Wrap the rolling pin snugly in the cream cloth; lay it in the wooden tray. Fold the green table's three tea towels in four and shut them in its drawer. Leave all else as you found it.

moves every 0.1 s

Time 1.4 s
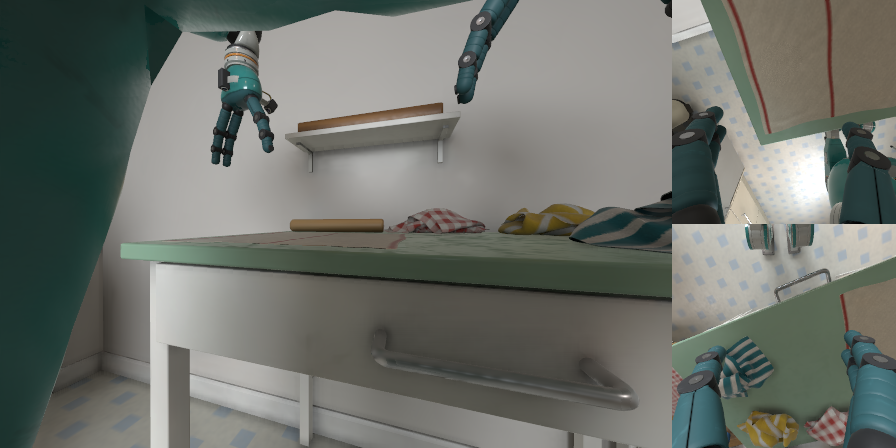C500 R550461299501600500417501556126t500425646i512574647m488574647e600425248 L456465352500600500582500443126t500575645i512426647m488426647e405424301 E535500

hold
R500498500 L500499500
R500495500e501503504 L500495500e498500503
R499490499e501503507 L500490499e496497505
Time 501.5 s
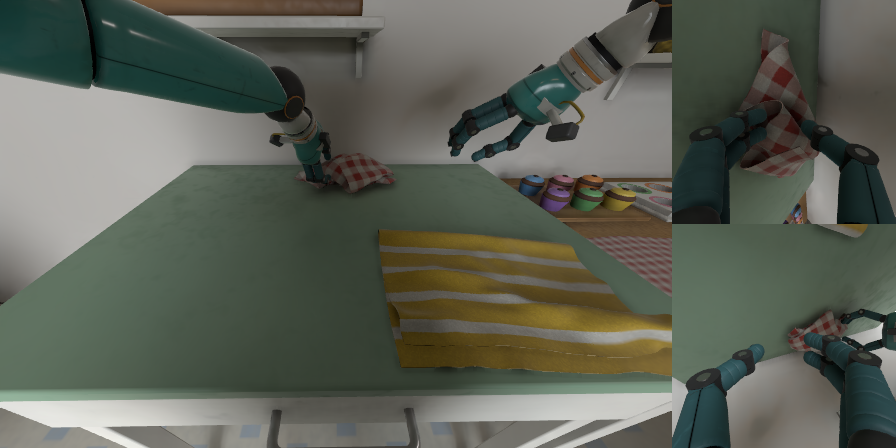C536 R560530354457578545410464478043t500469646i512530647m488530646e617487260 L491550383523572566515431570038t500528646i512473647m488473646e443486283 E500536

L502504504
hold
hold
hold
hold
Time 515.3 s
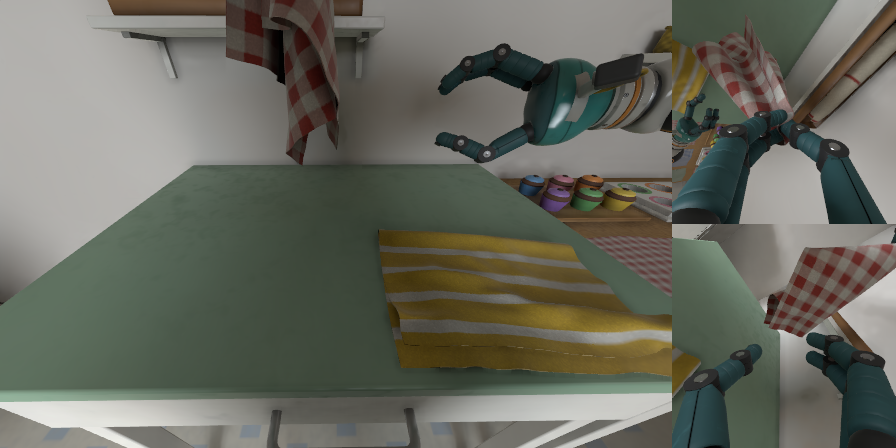C536 R536510329403510523501410544049t500467646i512533647m488532646e619506245 L483443334514581557446458573000t500504646i512495647m488495647e414423270 E500536

R495501500487504508500 L500491500500493496500
R496501500488503509500e494514495 L500492501500492495500
R496501500488503510500e492517494 L501493501501492495500
R496502500488503510500e492516494 L501493501501493495500
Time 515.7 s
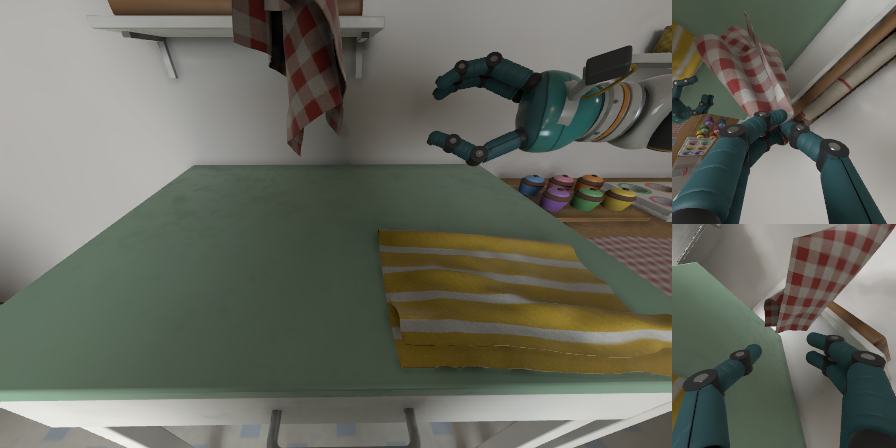C536 R534510329404502527515422560049t500466646i512533647m488532646e617511244 L483439334513580559435462566000t500504646i512495647m488495647e415421269 E500536

R495501500488503510500e491516494 L501492500500493495500
R495502500488503510500e491515494 L500492500500492495500
R496502500488503510500e491515493 L501492500500492495500
R496501500489503510500e490516493 L501493501501493495500
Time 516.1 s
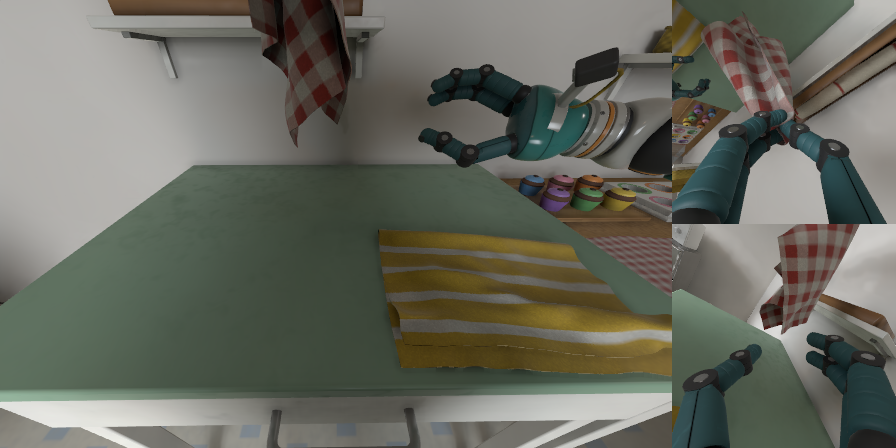C536 R532511329405494532529438573049t500466646i512533647m488532646e614517241 L484435334512579560425467558000t500504646i512495647m488495647e416419269 E500536

R495502500488502510500e490514493 L501494501501493495500
R495501500488502511500e490514493 L500492500500493495500
R495500500488503511500e490514492 L501491500500492495500
R495502499488503510500e491513492 L501494501500492496500
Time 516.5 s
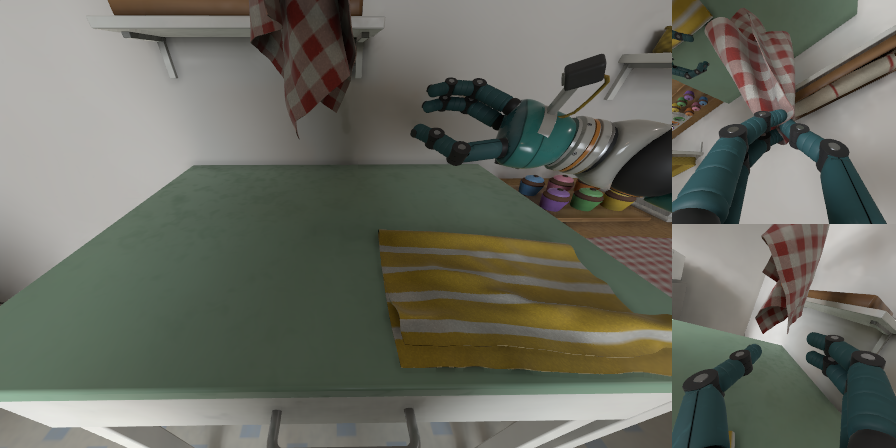C536 R530511329408485537540458582049t500466646i512533647m488532646e609524237 L484433335511578562417473549000t500504646i512495647m488495647e418418269 E500536

R496500500489503510500 L501492500501493495500
R495501500488503510500 L500492500501493495500
R494502499488503510500e490512491 L500492501500492495500
R495501499488502510500e489512491 L501492501500492495500
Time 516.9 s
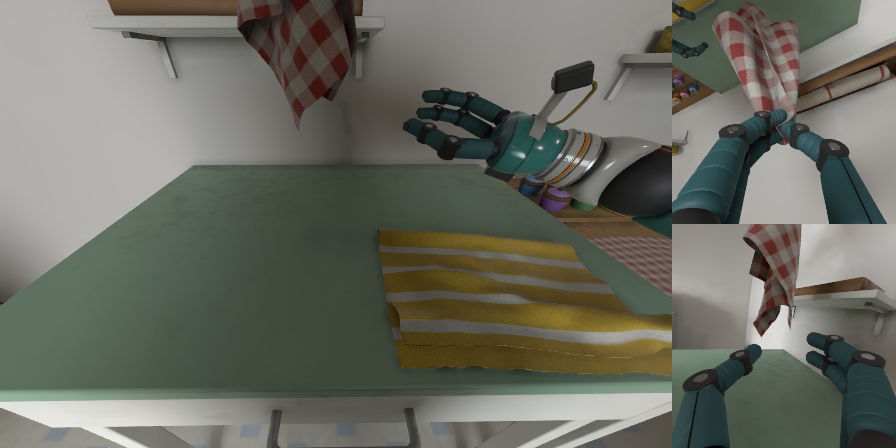C536 R528511330413479544548480585049t500466646i512533647m488532646e606528234 L484429335509577563410479539000t500504646i512495647m488495647e419417268 E500536

R496501500488502510500e493509492 L501493500500493495500
R496501500489503509500e496506494 L501494500501494496500
R497501500493502506500e498504496 L500496500501496497500
R499500500 L500497500500498499500
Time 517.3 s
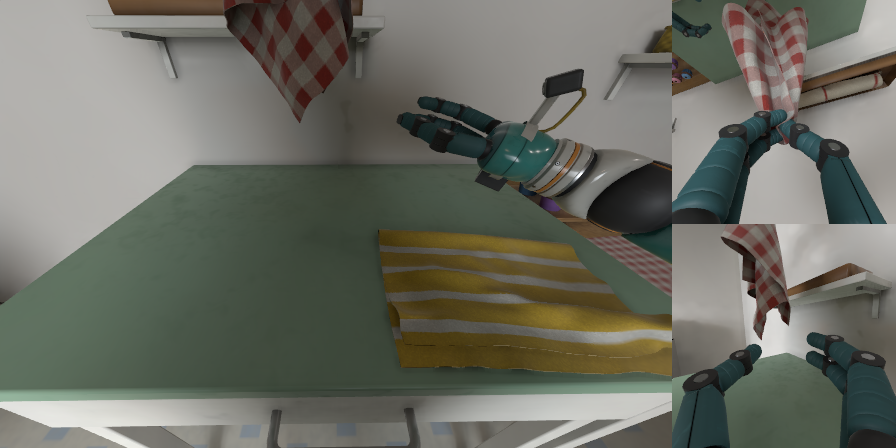C536 R526511330417476550552499585049t500466646i512533647m488532646e604531231 L484426335508576565406484530000t500504646i512495647m488495647e421415268 E500536

hold
R500500500500500500500
hold
hold
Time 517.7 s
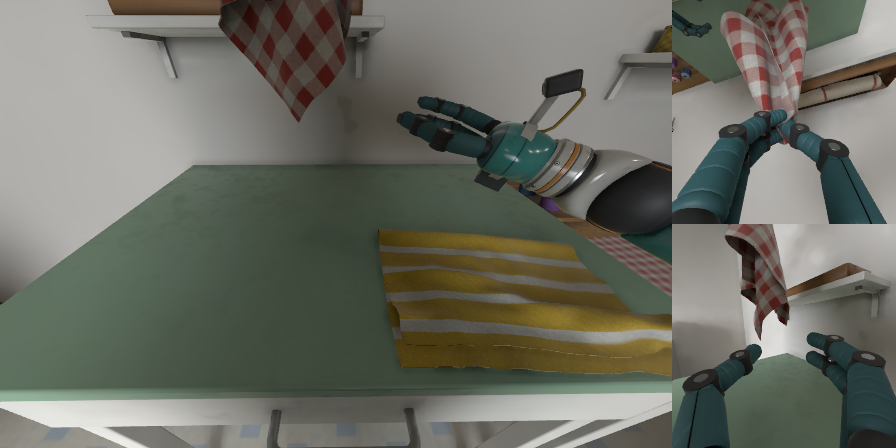C536 R526511330417476550552500585049t500466646i512533647m488532646e604531231 L484426335508576564406484530000t500504646i512495647m488495647e421415268 E500536

hold
hold
hold
hold
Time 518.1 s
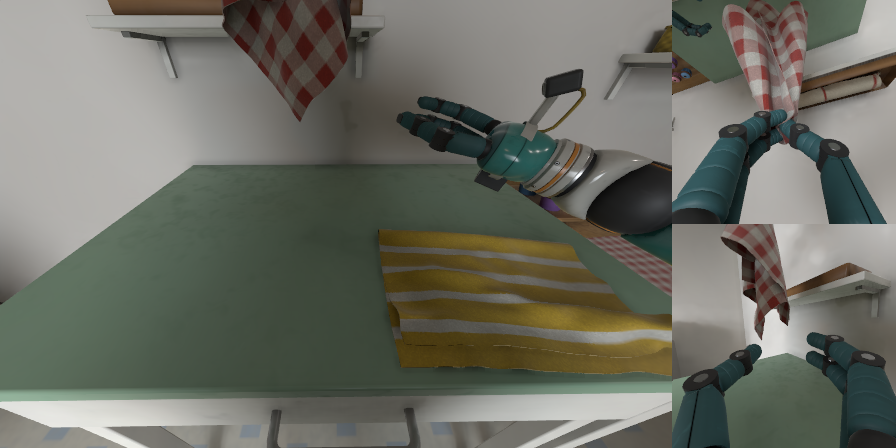C536 R526512330417476550552500585049t500466646i512533647m488532646e604531231 L484426335508576564406484530000t500504646i512495647m488495647e421415268 E500536

hold
hold
hold
hold
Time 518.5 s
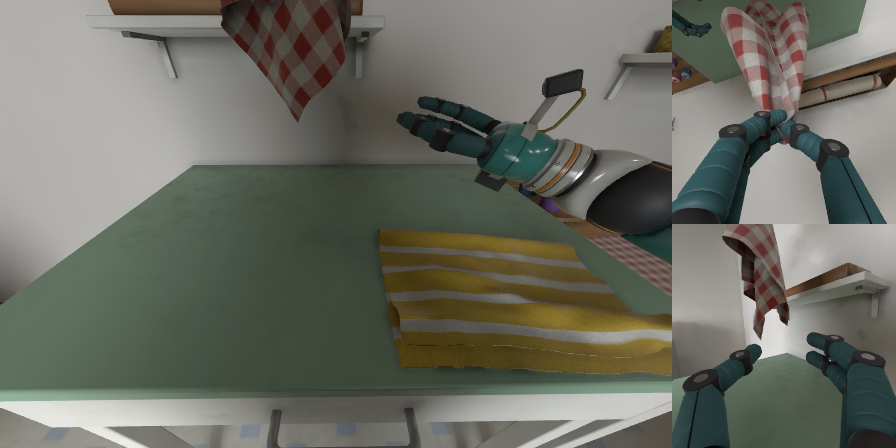C536 R526512330417476550552500585049t500466646i512533647m488532646e604531231 L484426335508576564406484530000t500504646i512495647m488495647e421415268 E500536

hold
hold
hold
hold
R490499510501496502500t500501500i500499500m500499500
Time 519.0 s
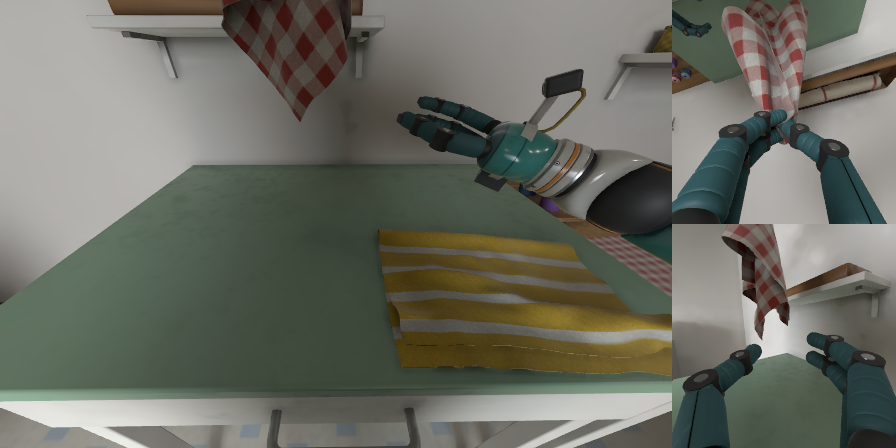C536 R526511330417476550552500585049t500466646i512533647m488532646e604531231 L484426335508576564406484530000t500504646i512495647m488495647e421415268 E500536

R480498520502492504500t500504499i500497500m500497500e471504528
R475498524502491504500t500503500m500498500e466501533
R476498523501491504500t500506499i500496500m500496500
R477497523501491504500t500501500m500498500
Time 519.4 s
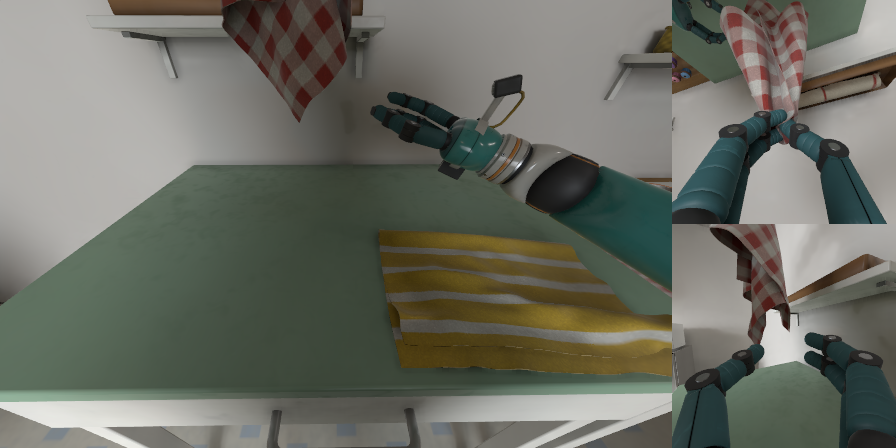C536 R517511339413469538540500591043t500470645i512530647m488530646e591531245 L484426335508576564406484530000t500504646i512495647m488495647e421415268 E500536

R477498524502491504500t500506499i500495499m500495499
R477498524502491504500t500501500i500498500m500498500
R478498522501492503500t500505499i500496499m500496499e464481534
R486499513501496502500t500499501i500500501m500500501
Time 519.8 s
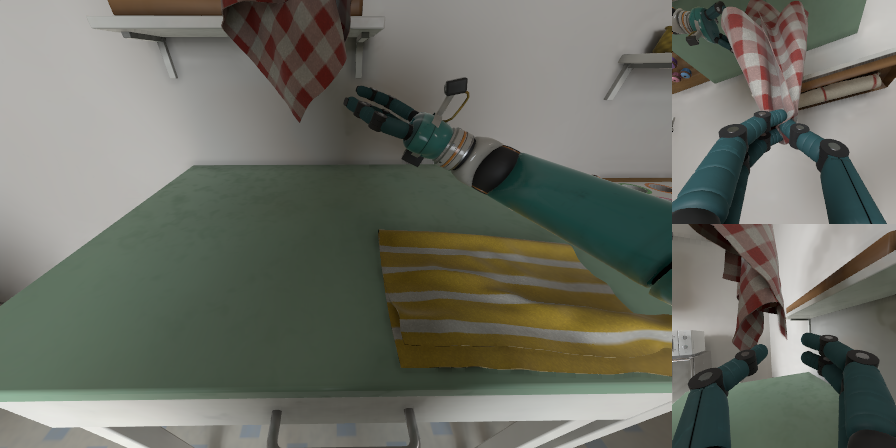C536 R506509348411463525527500596036t500474645i512526646m488526646e575524261 L484426335508576564406484530000t500504646i512495647m488495647e421415268 E500536

R495500504500499500500t500498501
hold
R501499500500500500500
hold
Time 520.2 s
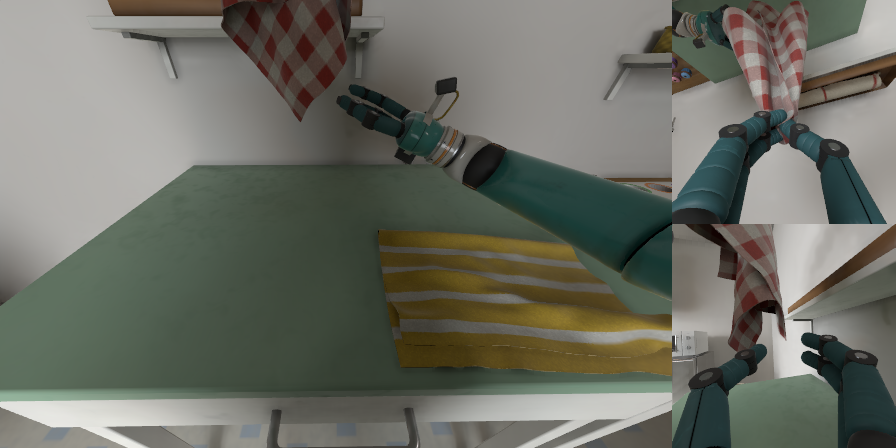C536 R505509349410463524526499597038t500472646i512527647m488527647e573523262 L484426335508576564406484530000t500504646i512495647m488495647e421415268 E500536

hold
hold
hold
hold
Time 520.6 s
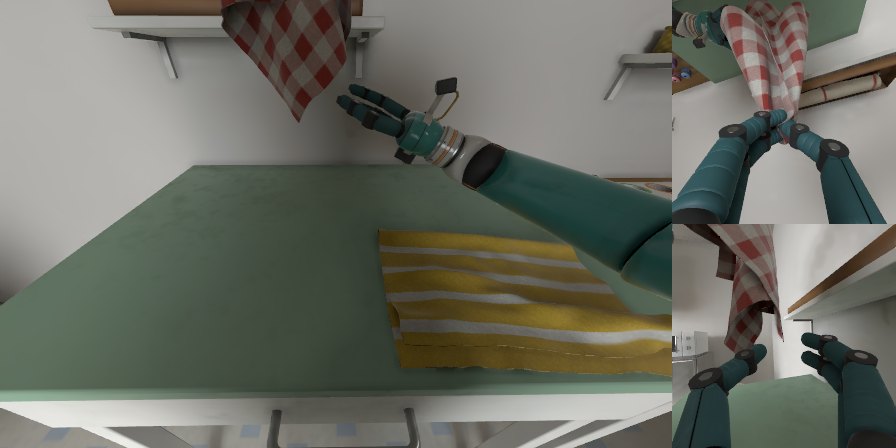C536 R505509349410462524526499597038t500472646i512527647m488527647e573523262 L484426335508576564406484530000t500504646i512495647m488495647e421415268 E500536

hold
hold
hold
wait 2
R495498501
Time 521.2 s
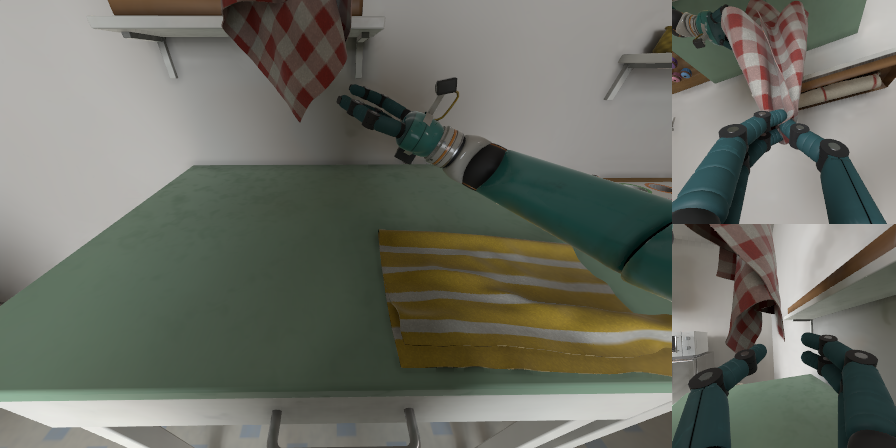C536 R505509349411463524526500596038t500472646i512527647m488527647e573523262 L484426335508576564406484530000t500504646i512495647m488495647e421415268 E500536

R489495503
R487493504
R487494504
R488494504
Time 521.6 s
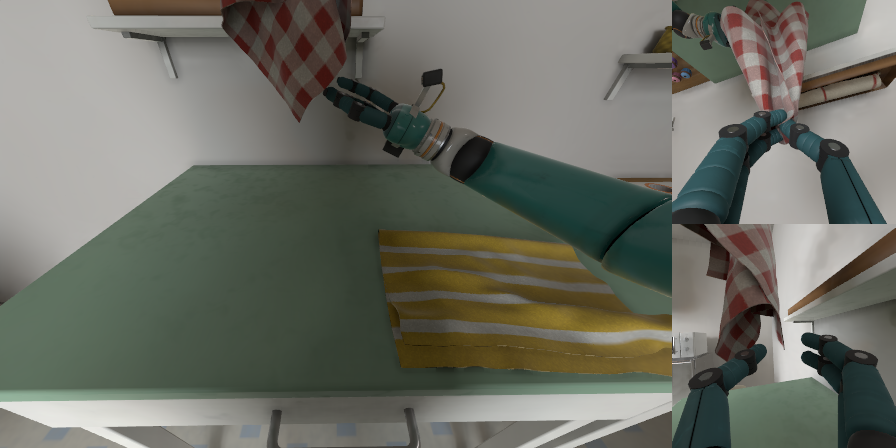C536 R499506351411462524526499597038t500472646i512527647m488527647e570521264 L484426335508576564406484530000t500504646i512495647m488495647e421415268 E500536

R488494504
R488494504
R488494503
R488494503
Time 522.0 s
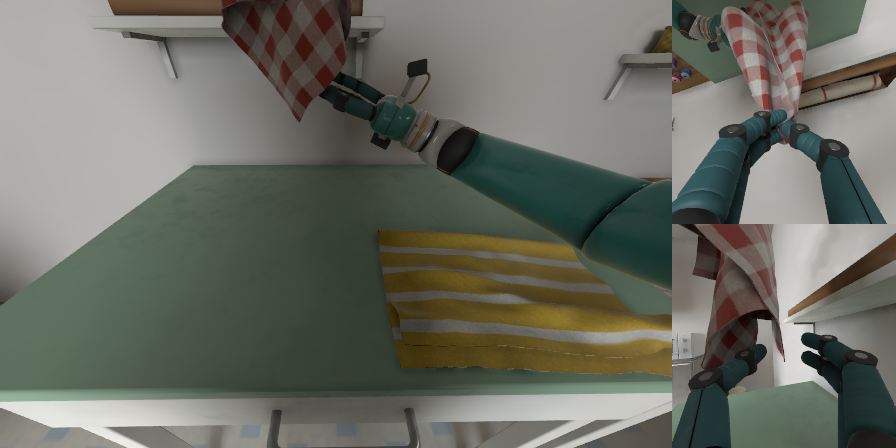C536 R494504352410462524526499597038t500472646i512527647m488527647e567520266 L484426335508576564406484530000t500504646i512495647m488495647e421415268 E500536

R489494504
R493496503
hold
hold
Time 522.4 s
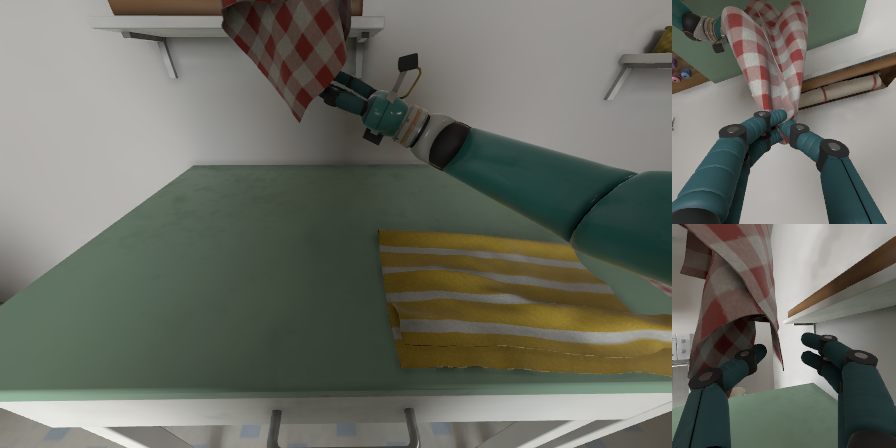C536 R492503353410462524526500597038t500472646i512527647m488527647e564518267 L484426335508576564406484530000t500504646i512495647m488495647e421415268 E500536

R500500499
L500500500
R500500500
Rt500505500i500495500m500495500
Ri500494500m500494500
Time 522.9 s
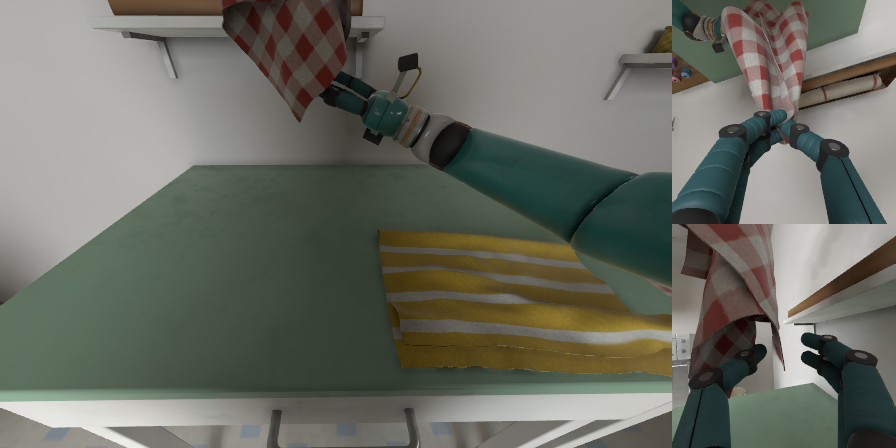C536 R492503353410462524526500597036t500473646i512526647m488526647e565518267 L484426335508576564406484530000t500504646i512495647m488495647e421415268 E500536

Rt500505500i500494500m500494500
Rt500505500i500494500m500494500
Rt500505500i500494500m500494500
Rt500505500i500494500m500494500
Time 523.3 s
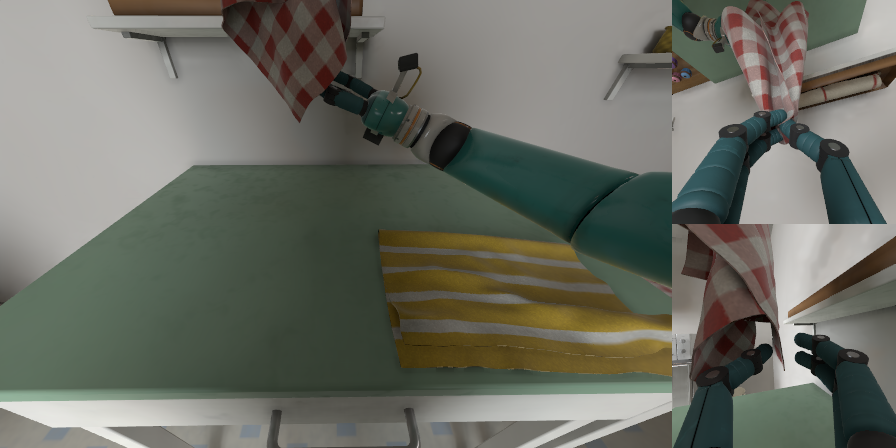C536 R492503353410462524526500597022t500480646i512518647m488519647e565518267 L484426335508576564406484530000t500504646i512495647m488495647e421415268 E500536

Rt500505500i500494500m500494500
Rt500505500i500494500m500494500
Rt500505500i500494500m500494500
Rt500505500i500494500m500494500
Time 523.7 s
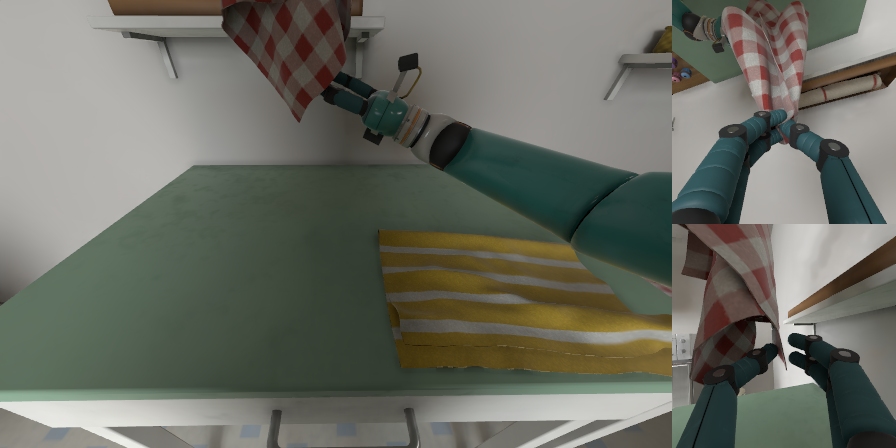C536 R492503353410462524526500597009t500486646i512512647m488512647e565518267 L484426335508576564406484530000t500504646i512495647m488495647e421415268 E500536

Rt500505500i500493500m500494500
Rt500505500i500493500m500494500
Rt500505500i500493499m500494499
Rt500505500i500494499m500494499
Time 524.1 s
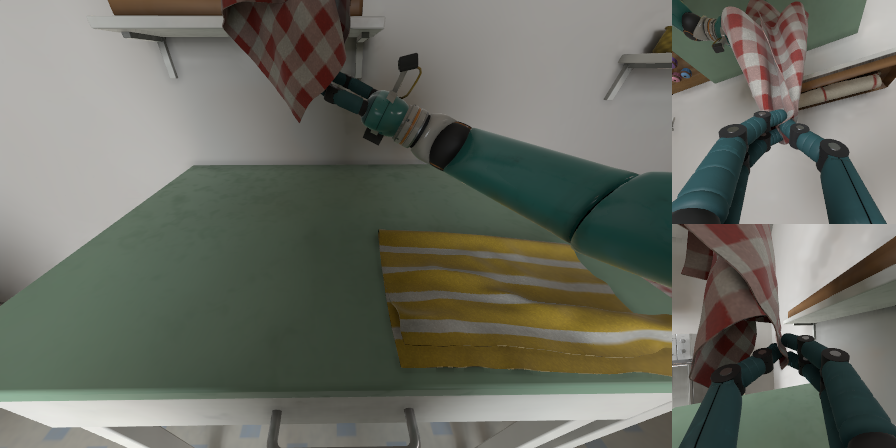C536 R492503353410462524526500597000t500491646i512504647m488505647e565518267 L484426335508576564406484530000t500504646i512495647m488495647e421415268 E500536

Rt500506500m500495500
Rt500505499
Rt500511495i500490496m500492496
Rt500519490i500483492m500484492
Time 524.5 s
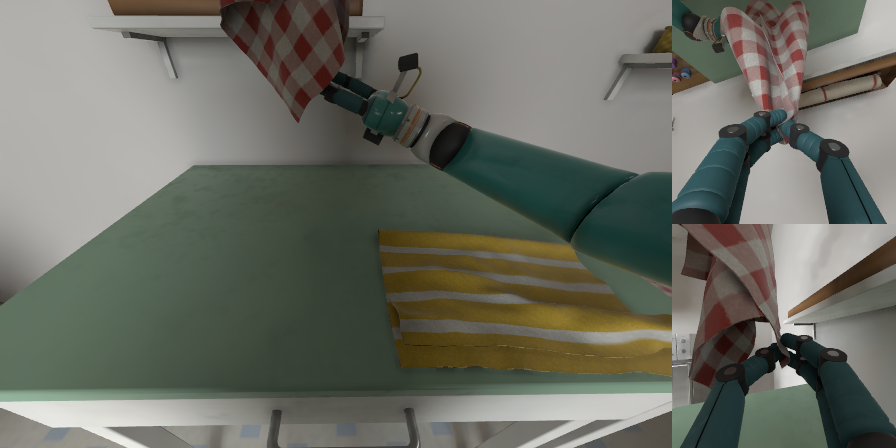C536 R492503353410462524526500597000t500493647i512504648m488504648e565518267 L484426335508576564406484530000t500504646i512495647m488495647e421415268 E500536

Rt500525485i500479489m500480489
hold
hold
hold
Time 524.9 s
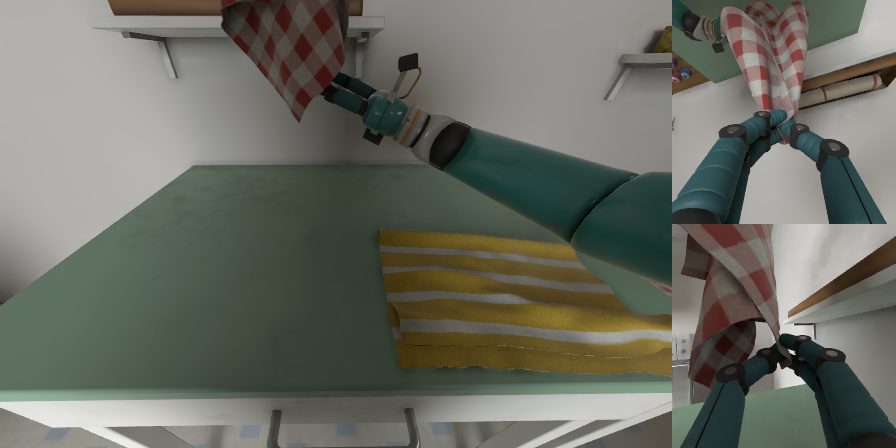C536 R492503353410462524526500597000t500494646i512502647m488501647e565518267 L484426335508576564406484530000t500504646i512495647m488495647e421415268 E500536

hold
hold
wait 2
R502493499498501495500 L494504500497498494500
R503486497497501490500 L487508499495497489500
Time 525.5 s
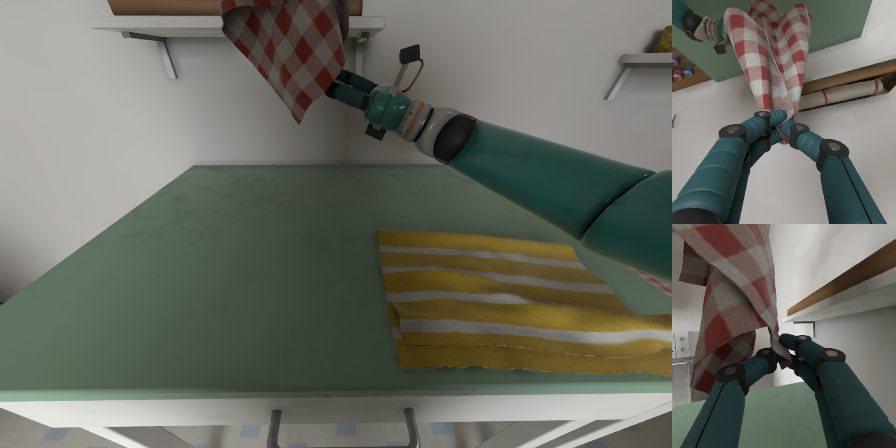C536 R492501353409468526527500596000t500494646i512502647m488501647e567519267 L483427335511577562405491528000t500504646i512495647m488495647e419416268 E500536

R503483495496501489500 L484510499494496487500e477509497
R503483495496501489500 L484510499493496487500
R504483495497501489500 L485510499493496487500
R504483495497501489500e532479507 L486511499493496487500
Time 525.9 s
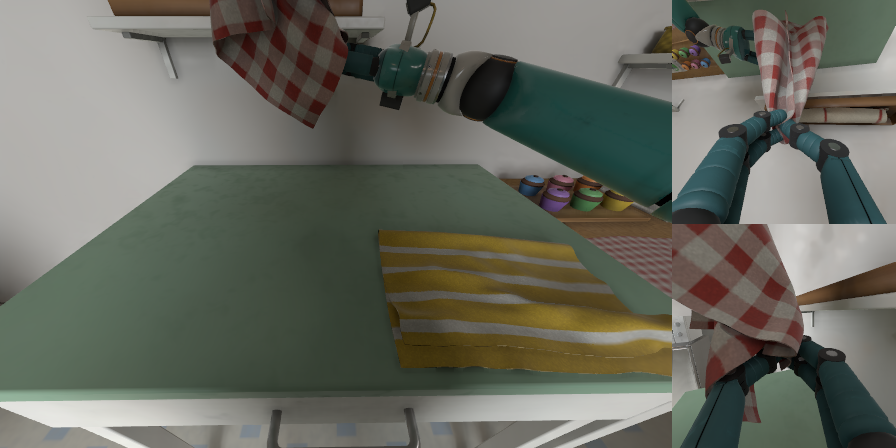C536 R493494351405485528529500596000t500494646i512502647m488501647e580515267 L476432334523580556403512522000t500504646i512495647m488495647e410421267 E500536

R504483496496501489500 L485510499493496487500
R504483496496501488500 L485510500493496486500
R503483495496501488500 L485510499493496487500
R503483495496501489500 L485510499493496487500
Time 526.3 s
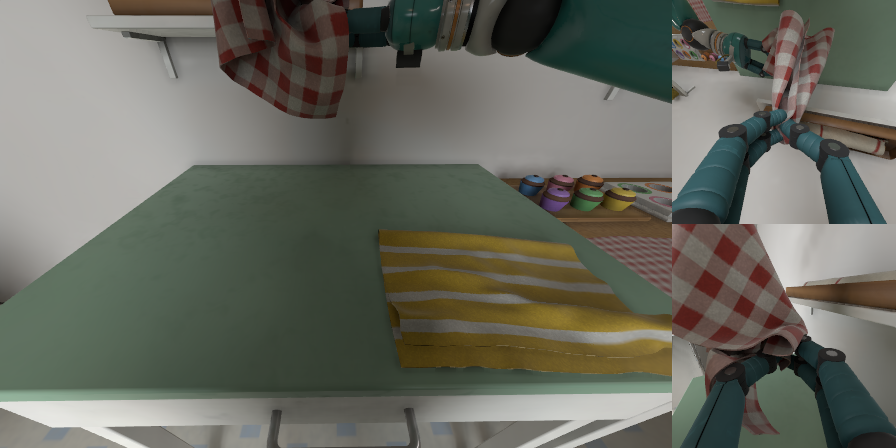C536 R495487349405504530530500595000t500494646i512502647m488501646e593502271 L470436334536579550407533514000t500504646i512495647m488495647e401427265 E500536

R503483496497501489500 L485510499493496487500
R503483496497500489500 L485511499494496487500
R503482496496501489500 L484511499494496487500
R503483496496501489500 L484510499493496487500
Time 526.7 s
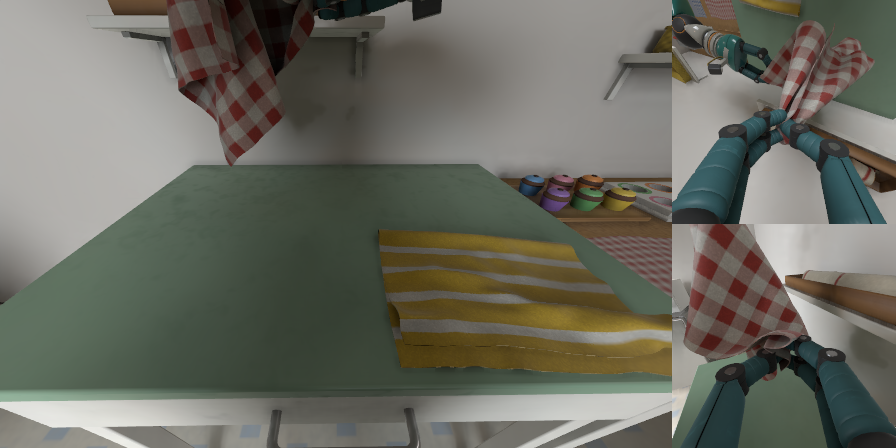C536 R496480347407521531532500595000t500495646i512502647m488501646e599486274 L463441333548575545415552504000t500504646i512495647m488495647e392434262 E500536

R503483495496501488500 L485510499493496487500e482512489
R503484495497500488500 L486511499493496487500e483511488
R501482496500499489500 L487512499491496488500
R499482496503498489500 L489513499489496489500
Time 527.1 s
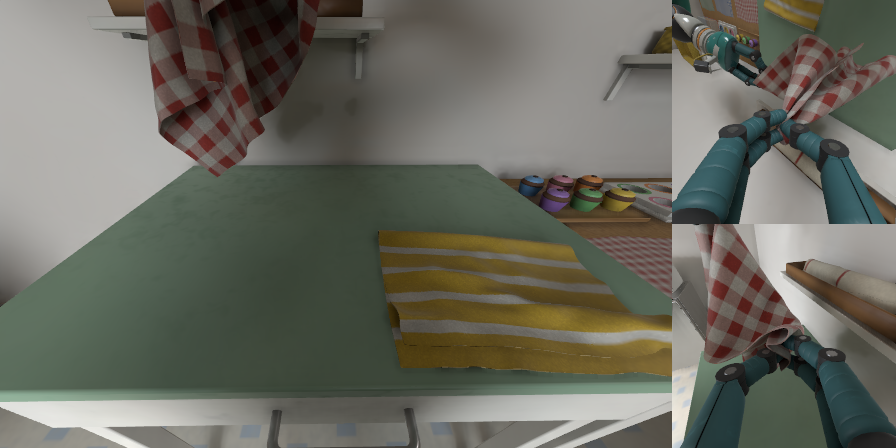C536 R497473345412537531531496595000t500495645i512502647m488500646e601471276 L458446332559570539426567492000t500504646i512495647m488495647e385439257 E500536

R499483496504497489500 L490515500488496490500
R499482496505497489500 L491514500488496490500
R498481496505497489500 L490514499488496490500
R497481496505496489500 L490514499488496490500
